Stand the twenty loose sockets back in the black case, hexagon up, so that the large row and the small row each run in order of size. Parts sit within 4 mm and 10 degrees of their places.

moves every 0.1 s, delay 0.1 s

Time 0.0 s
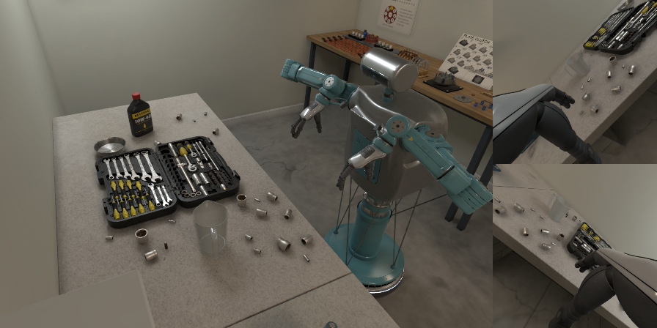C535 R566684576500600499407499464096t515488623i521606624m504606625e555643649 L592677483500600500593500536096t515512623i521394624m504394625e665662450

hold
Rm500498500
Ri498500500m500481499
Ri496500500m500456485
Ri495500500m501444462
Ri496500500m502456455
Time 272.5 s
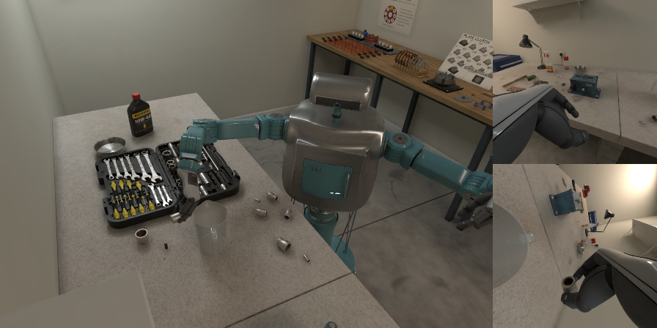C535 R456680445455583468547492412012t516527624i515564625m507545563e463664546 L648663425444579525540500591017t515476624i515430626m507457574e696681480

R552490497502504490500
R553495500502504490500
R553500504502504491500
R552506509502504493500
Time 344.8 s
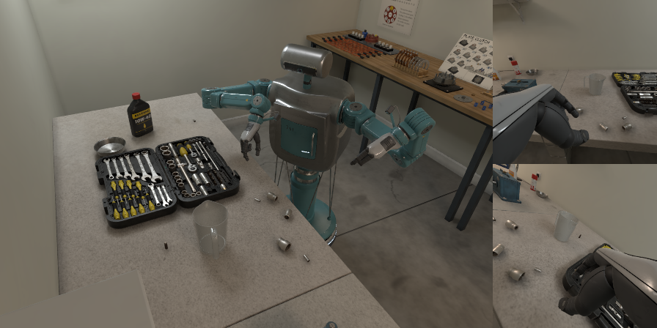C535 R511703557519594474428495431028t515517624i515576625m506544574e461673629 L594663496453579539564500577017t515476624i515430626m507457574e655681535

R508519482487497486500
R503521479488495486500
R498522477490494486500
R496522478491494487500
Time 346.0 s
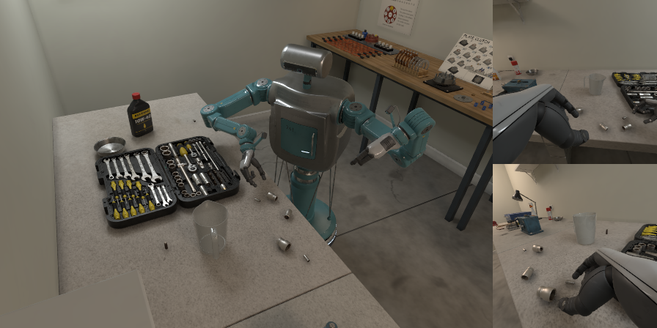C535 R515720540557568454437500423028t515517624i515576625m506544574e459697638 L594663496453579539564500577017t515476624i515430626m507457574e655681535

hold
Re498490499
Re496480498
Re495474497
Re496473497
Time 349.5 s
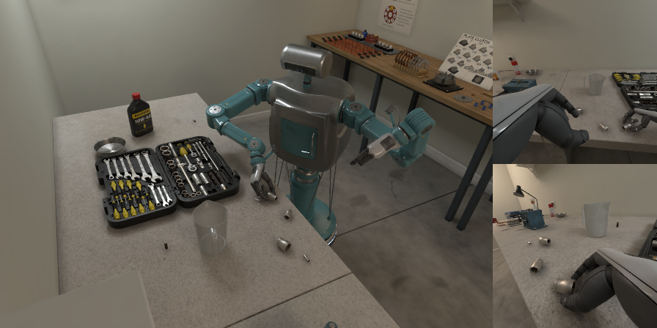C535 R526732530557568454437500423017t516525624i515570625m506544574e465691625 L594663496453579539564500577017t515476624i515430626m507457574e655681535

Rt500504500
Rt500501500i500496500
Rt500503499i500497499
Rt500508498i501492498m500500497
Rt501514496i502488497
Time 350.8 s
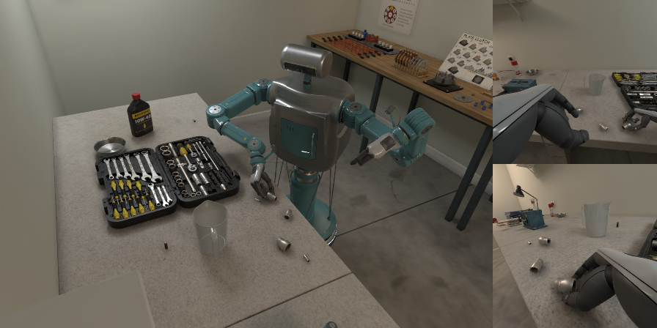C535 R526731530557568454437501423012t515528624i515567625m506544566e465690625 L594663496453579539564500577017t515476624i515430626m507457574e655681535

R496484500501499502500
R494479500503499503500m500501498e497476499
R486475497506497506500e497464498
R479474495509496509500e499458498
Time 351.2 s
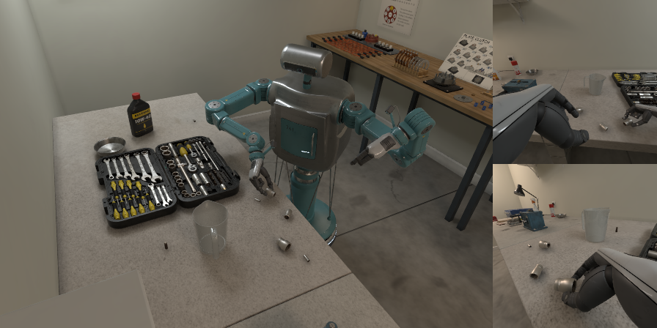C535 R523723530554573458438501421013t515528624i515567625m506545563e464681624 L594663496453579539564500577017t515476624i515430626m507457574e655681535

R473476492510495511500e503458497
R471480491511494513500
R468481492511494514500
R465480495511494515500
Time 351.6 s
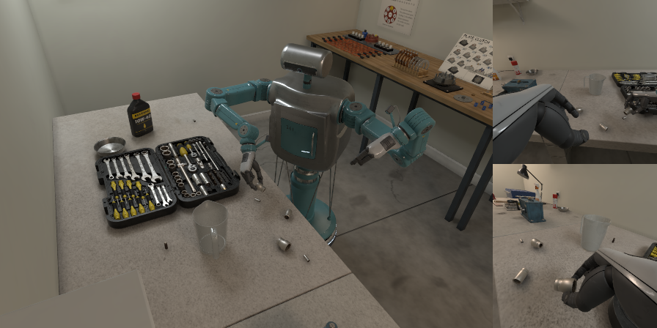C535 R510715527542587474444502417013t515528624i515567625m506545563e466666623 L594663496453579539564500577017t515476624i515430626m507457574e655681535

R463479500510493516500
R462479505508492516500
R459480511507491516500
R456481516506491517500e493484516
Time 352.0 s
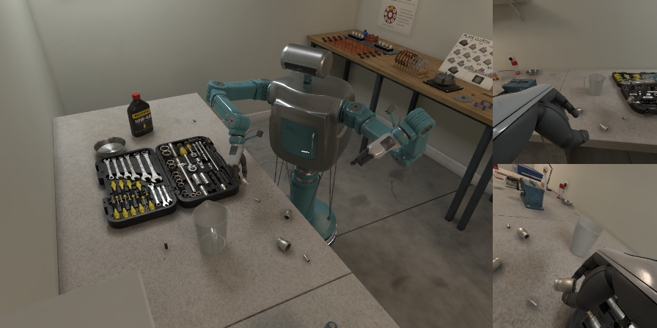C535 R493707529523597489454501411013t515528624i515567625m506545563e467658625 L594663496453579539564500577017t515476624i515430626m507457574e655681535

R455484520505491517500e491485519
R455487523505491517500e489489521
R456490526504491517500e487492524
R456493527505492517500e488493525
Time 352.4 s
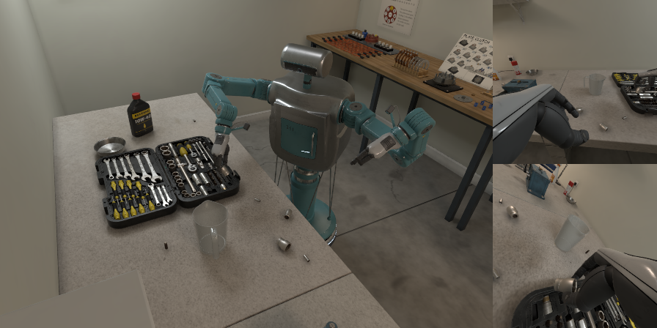C535 R473702539499600497466497406013t515528624i515567625m506545563e462653634 L595663496453579539564500577017t515476624i515430626m507457574e655681535

R456494527505492517500e489494525
R457497527505492517500e489498524
R458502526505493517500e490500522
R458504524505494518500e491501522
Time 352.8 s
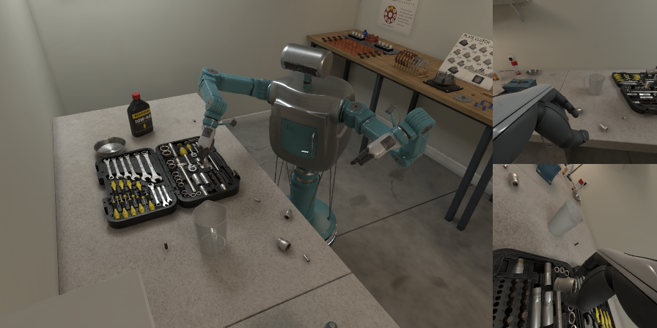C535 R454700550474597502478496403013t515528624i515567625m506545563e457652644 L594663496453579539564500577017t515476624i515430626m507457574e655681535

R460505524505494518500e492501522
R461508523505494518500e493502520
R461513521505495518500
R463517519505496518500
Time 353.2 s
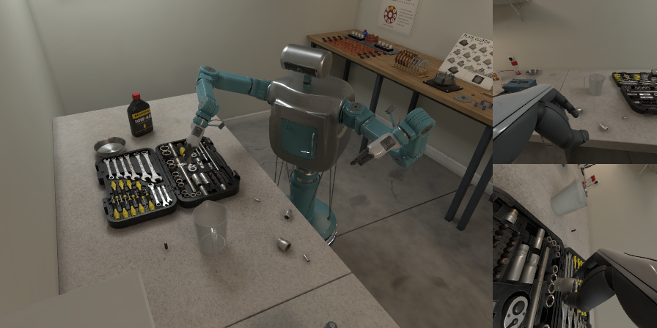C535 R436703559449586505487498401013t515528624i515567625m506545563e454653653 L594663496453579539564500577017t515476624i515430626m507457574e655681535

R470520516504497515500
R478521512503498511500
R485520507501498507500
R490517504501499505500
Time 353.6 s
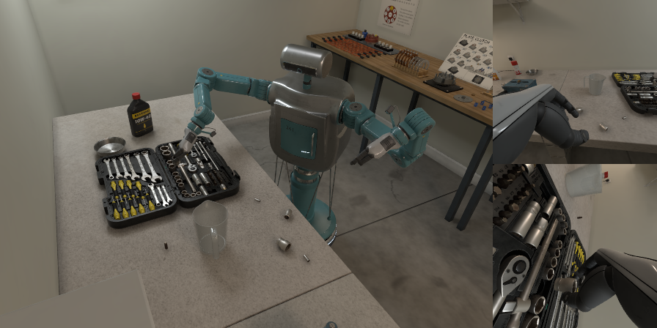C535 R425711564435576505491499400013t515528624i515567625m506545563e451658656 L594663496453579539564500577017t515476624i515430626m507457574e655681535

R493513503501499504500
R496509502
R498506501
hold
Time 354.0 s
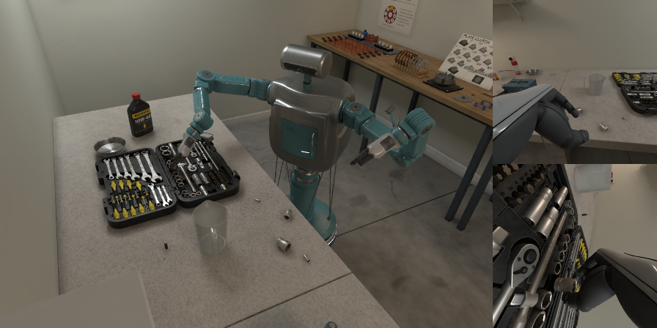C535 R423716565433574506492500400013t515528624i515567625m506545563e451661657 L594663496453579539564500577017t515476624i515430626m507457574e655681535

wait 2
R500501500
R500503500499500500500
R500504501
R500505501499500500500
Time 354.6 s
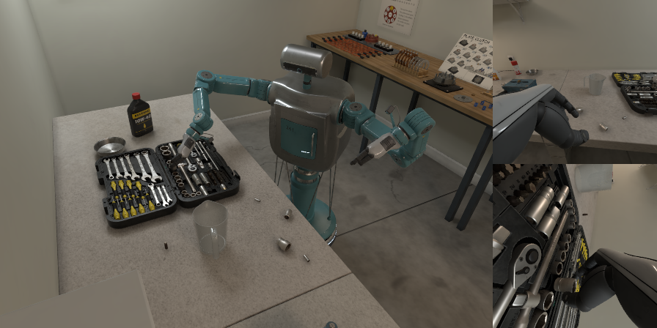C535 R423717565433574505492499400013t515528624i515567625m506545563e451661657 L594663496453579539564500577017t515476624i515430626m507457574e655681535

R500505501499500500500
R501506500499500500500
R500505500e500501499
R500505500e500500500
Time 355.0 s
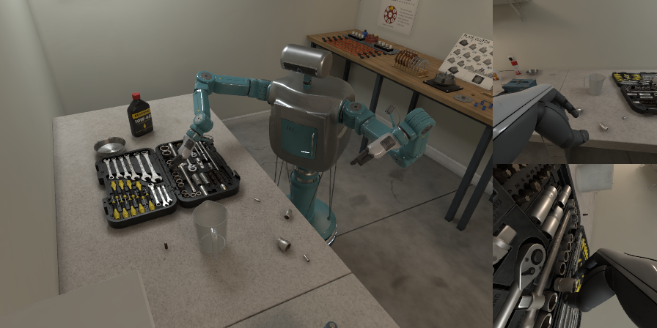C535 R423719565433574504492498400013t515528624i515567625m506545563e450663657 L594663496453579539564500577017t515476624i515430626m507457574e655681535

R500505500e500501499
R500505500e500501499
R500504500
R500503500i503485496m500500499
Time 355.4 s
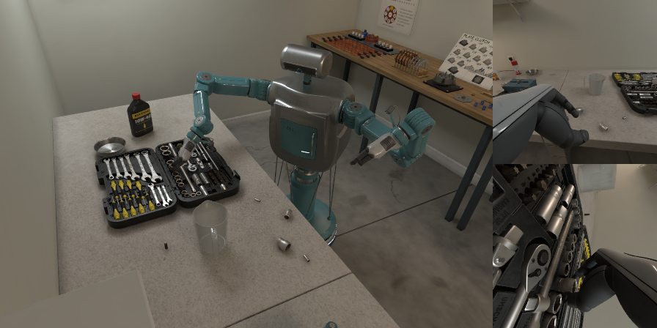C535 R423721565433574504492498400013t515528624i515567625m506545563e450663657 L594663496453579539564500577017t515476624i515430626m507457574e655681535

R500503500
R500502500
R501502500
R501502500
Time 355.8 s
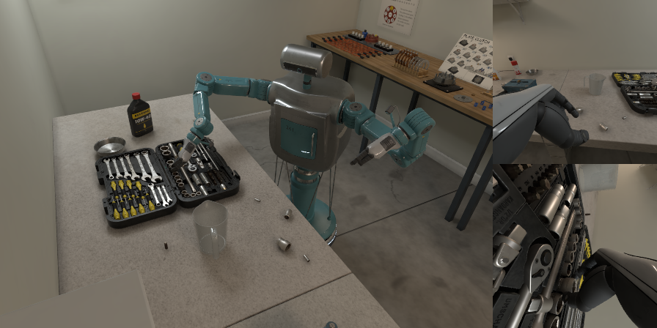C535 R423722565433574504492498400013t515528624i516567625m506545562e450664656 L594663496453579539564500577017t515476624i515430626m507457574e655681535

R500502500
hold
hold
R500499500
R500496500
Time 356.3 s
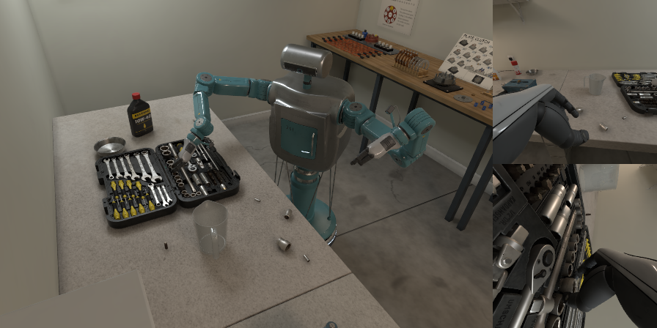C535 R423723565433574504492498400013t515528624i516567625m506545562e450664656 L594663496453579539564500577017t515476624i515430626m507457574e655681535

R500494500
R500494500
R500494500
R500494500
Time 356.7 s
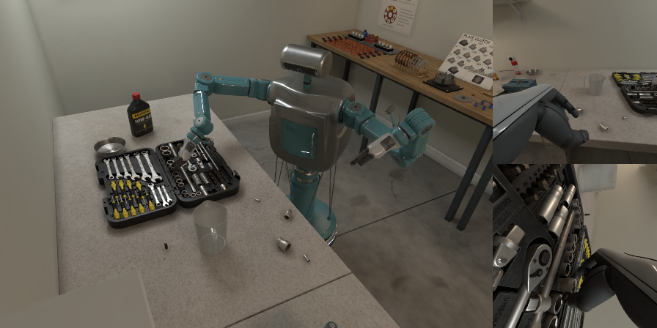C535 R423721565433574504492498400013t515528624i516567625m506545562e450663657 L594663496453579539564500577017t515476624i515430626m507457574e655681535

R500494500
R500495500
R500497500
hold
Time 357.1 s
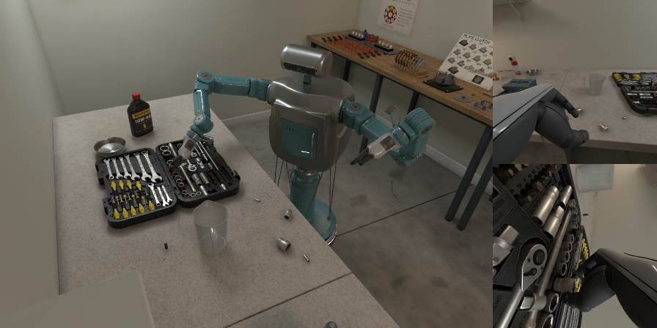C535 R423719565433574504492498400013t515528624i516567625m506545562e450662657 L594663496453579539564500577017t515476624i515430626m507457574e655681535

hold
Rt502513497
R500500501498500500500
R500501501
R500503501498500500500
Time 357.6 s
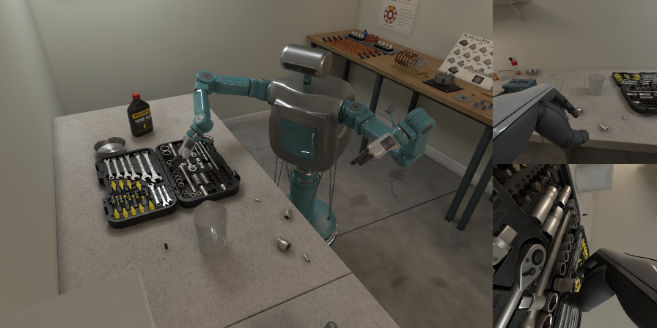C535 R423719566433574503492496400013t516528624i516567625m506545562e450663658 L594663496453579539564500577017t515476624i515430626m507457574e655681535

R501505500
R500506499
R500505499
R500504500
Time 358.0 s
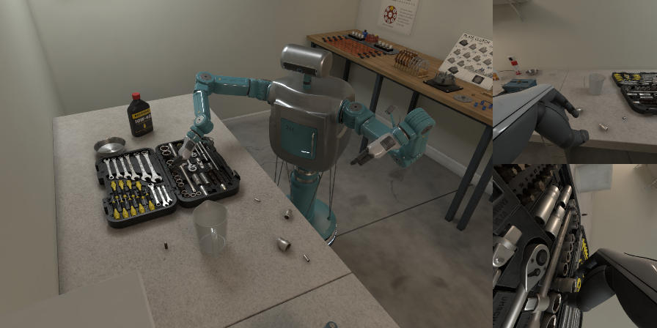C535 R423721566433574502492495400013t516528624i516566625m506545562e450664658 L594663496453579539564500577017t515476624i515430626m507457574e655681535

hold
R500502500
R500502500
R500502500
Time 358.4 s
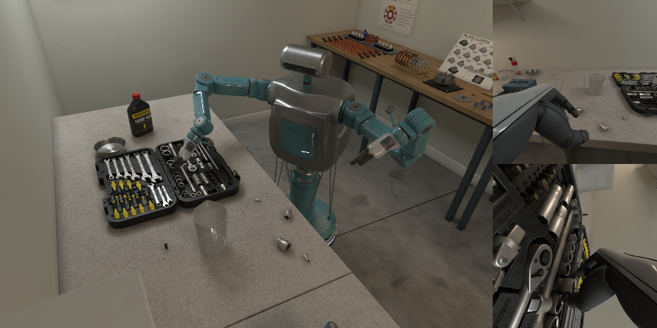C535 R423722566433574502492495400013t516528624i516566625m506545562e450665658 L594663496453579539564500577017t515476624i515430626m507457574e655681535

R500502500
hold
hold
R500499500
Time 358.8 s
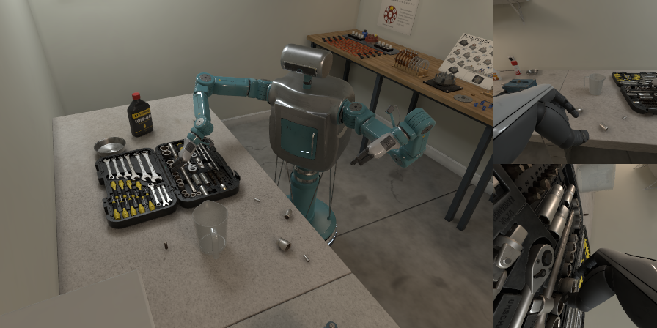C535 R423722566433574502492495400013t515528624i516566625m506545562e450665658 L595663496453579539564500577017t515476624i515430626m507457574e655681535

R500497500
R500495500
R500494500
R500494500
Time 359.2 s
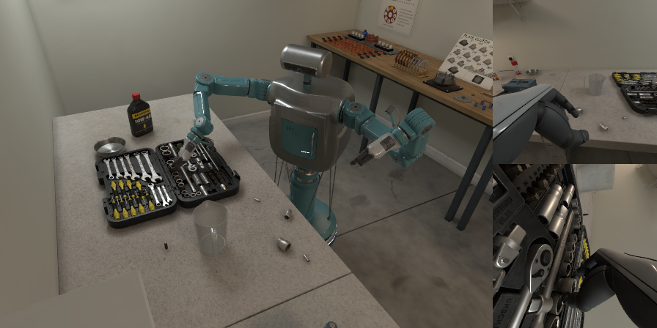C535 R423721566433574502492495400013t516528624i516566625m506545562e450664658 L594663496453579539564500577017t515476624i515430626m507457574e655681535

R500494500
R500494500
R500495500
R500497500
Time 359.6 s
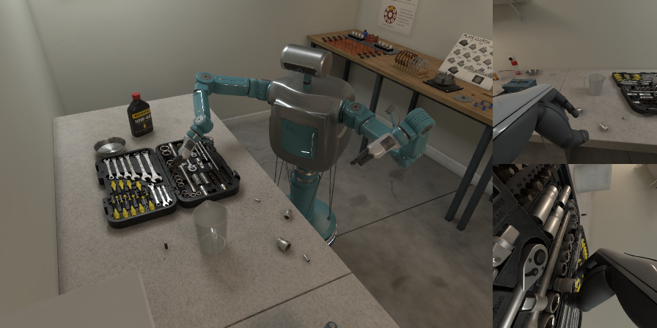C535 R423719566433574502492495400013t516528624i516566625m506545562e450663658 L594663496453579539564500577017t515476624i515430626m507457574e655681535

hold
R500499500
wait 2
R500501500
R500503500501500499500t502515496e501497498
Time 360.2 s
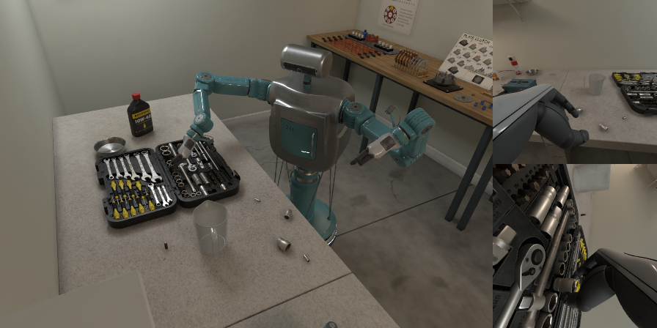C535 R423718566433574502492495400013t516528624i516566625m506545562e450663658 L594663496453579539564500577017t515476624i515430626m507457574e655681535

R501505500
R501505499
R500506500
R500505500
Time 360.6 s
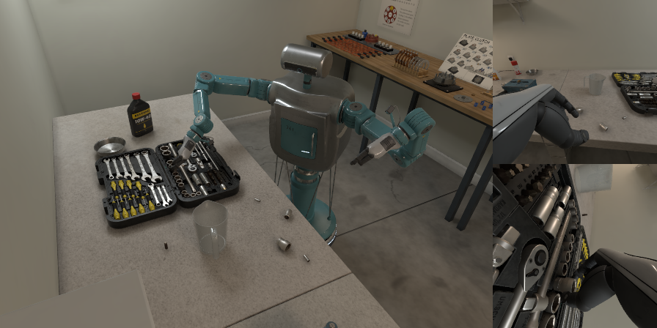C535 R423720565433574503492496400013t517528624i516566625m506545562e450663657 L594663496453579539564500577017t515476624i515430626m507457574e655681535

R500504500
R500503500
R500502500
hold
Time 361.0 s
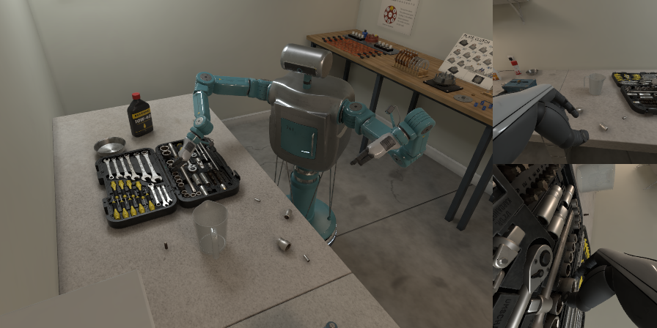C535 R423722565433574503492496400013t517528624i516566625m506545562e450664657 L594663496453579539564500577017t515476624i515430626m507457574e655681535

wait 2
R499501500t501511497i501489497
Rt500504499i500496499
Rt500499500i500501500
Rt500499500i500501500
R500500501t501498500i501502500
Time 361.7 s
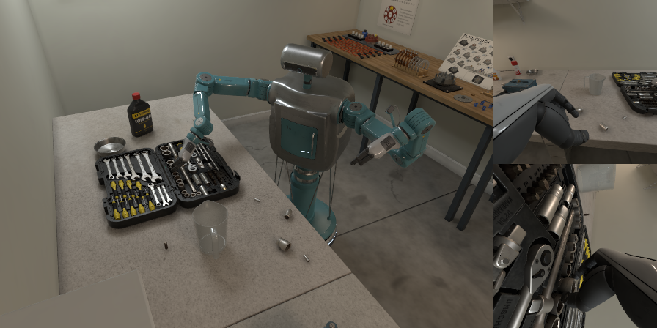C535 R423722565433574503492496400015t516527624i516568625m506545562e450664657 L594663496453579539564500577017t515476624i515430626m507457574e655681535

Rt501497500
Rt501497500i500502500
Rt501497500
Rt501497500
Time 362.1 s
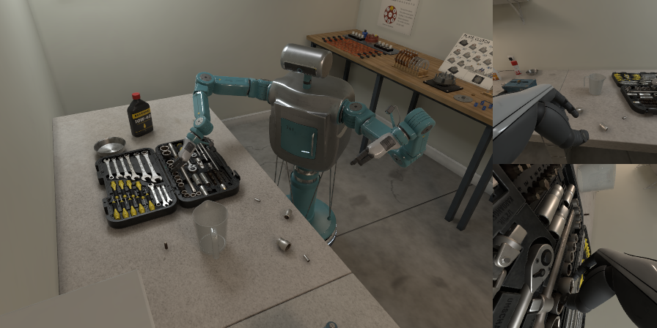C535 R423722566433574503492496400018t516525624i516570625m506545562e450664657 L594663496453579539564500577017t515476624i515430626m507457574e655681535

hold
Ri500499500
hold
hold
R500490501499500498500 L496503501498502498500t500504500i500496500
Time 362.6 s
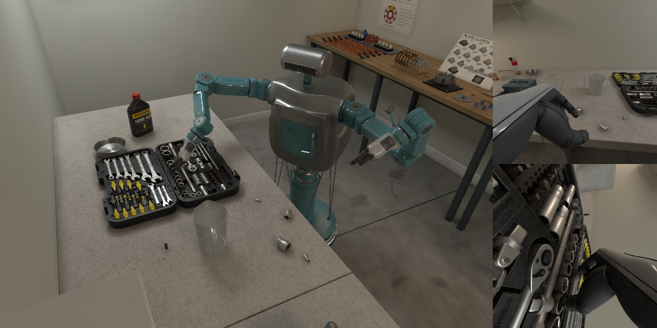C535 R423722566433574503492496400020t516523624i516570625m506545562e450664657 L594663496453579539564500577017t515476624i515430626m507457574e655681535

R500479503499501496500 L492506502496505496500
R501470507499502493500t500499500m500499504 L489510503494507494500i500497500
R502467511499504489500t499500500i500501500m500498507 L486512503493509493500
R503467515498505485500t498500500i499501500m500498508e502484518 L483514504492511492500e492499497
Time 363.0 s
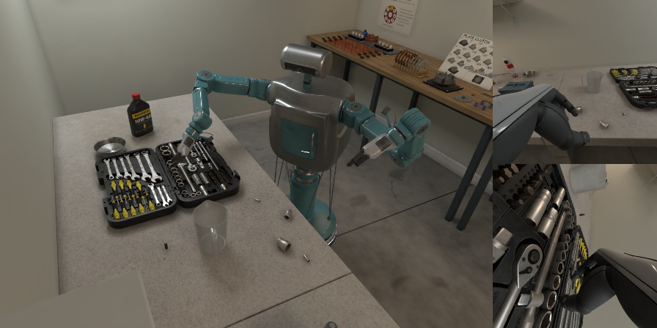C535 R423713568439579503489496401020t517522624i516570625m506544564e450660662 L591666496461584537570500572023t515479624i515427626m507457574e652681533

R503471518498505483500m500499507 L481516505490512491500e487502495
R503474520497505482500i499501500m500501505 L481516505489512491500
R502475520497506481500m500500502 L481517505488512491500
R502476520496506481500m500501502 L481517506488512492500
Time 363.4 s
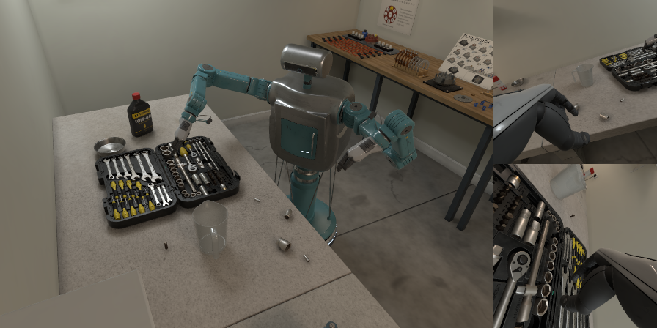C535 R425702575461592504481496402020t515522624i515571625m506543572e450656671 L584673498479593530581500559023t515479624i515427626m507457574e646682531

R503476519496505482500 L481517506488512493500
R503477520496505482500 L481517505488512494500
R503476520495506482500 L481517506487512494500
R502477520495506482500 L482518506487512494500
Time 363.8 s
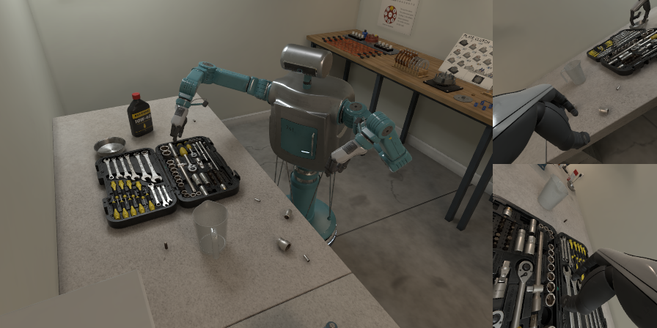C535 R427692584486599501472497404021t515522624i515572625m507544574e451656678 L577681500493599515590500544023t515479624i515427626m507457574e642685530

R503477520495505482500 L482518506487512495500
R503477520494505482500 L482517506487512496500
R502477521494506482500e503499516 L482517507486512496500
R502478521494505482500e503500515 L483518507486512497500
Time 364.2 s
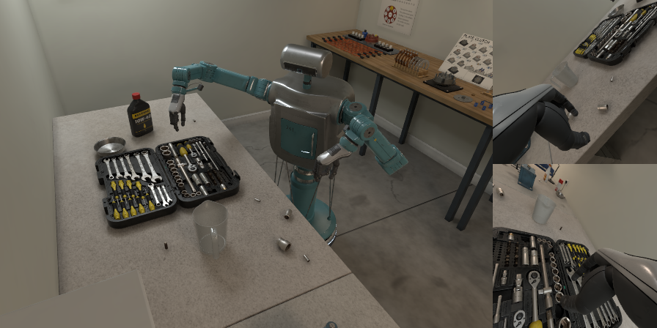C535 R429682592512599492464497407021t515522624i515572625m506544574e451657685 L569688501501600496596500527023t515479624i515427626m507457574e640688530

R503477521493505482500 L483518506486512498500
R503478521493505482500 L483519506486512498500
R503478521493505483500 L483518506486512498500
R503480520493505484500 L483518506486512499500
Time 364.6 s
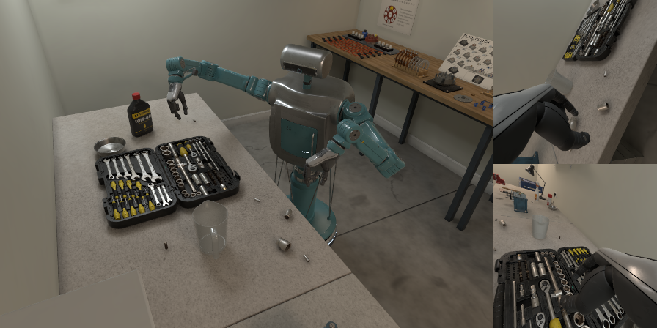C535 R431673600536591481456499410021t515522624i515572625m506544574e452659691 L562696503503597475599500510023t515479624i515427626m507457574e639692531

R502482518493504486500 L483518506486512500500
R502485515494503488500 L484519506486512501500
R502488511495503491500 L484519506486513501500
R501494506498502495500 L485519505486513502500
